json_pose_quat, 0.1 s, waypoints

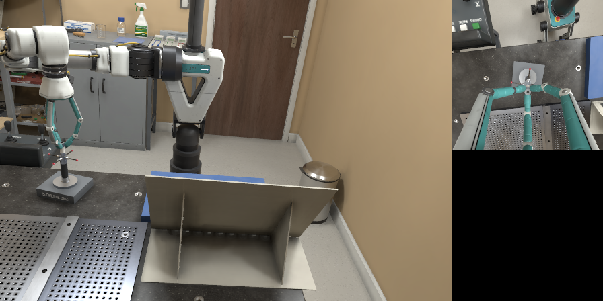R 439 -406 163, 0 0 -100, 68 73 0, 9, tips 0 -11 199, 9 6 199, -10 5 199. Base. Camera 1461 -139 680, -87 19 -45, 15 98 11
{"arm": {"position": [0.439, -0.406, 0.163], "rotation": [0.000, -0.364, -0.931, 0.000], "gripper": 0.009, "thumb": [0.000, -0.011, 0.199], "index": [0.009, 0.006, 0.199], "middle": [-0.010, 0.005, 0.199]}, "base": [0.000, 0.000, 0.000]}

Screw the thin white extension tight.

{"arm": {"rotation": [0.001, -0.238, -0.971, 0.000], "gripper": 0.013, "thumb": [0.000, -0.013, 0.199], "index": [0.011, 0.008, 0.200], "middle": [-0.012, 0.007, 0.199]}}
